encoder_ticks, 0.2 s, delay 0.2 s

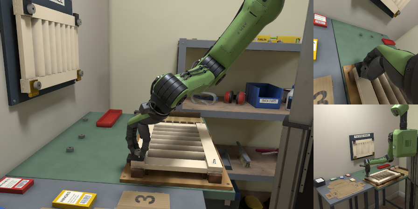R joints -8 36 98 -101 107, 331 -464 68, 0 0 -100, -26 -96 0, 17, tips 15 29 124, 24 62 125, 5 61 124, -10 43 56. Torso joints 859. Base. Camera 853 -72 364, -82 -53 -23, -55 84 4
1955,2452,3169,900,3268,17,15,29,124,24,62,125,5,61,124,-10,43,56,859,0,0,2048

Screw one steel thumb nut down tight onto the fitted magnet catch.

1952,2451,3177,895,3270,2,16,40,121,23,56,123,6,58,123,-10,43,56,859,0,0,2048
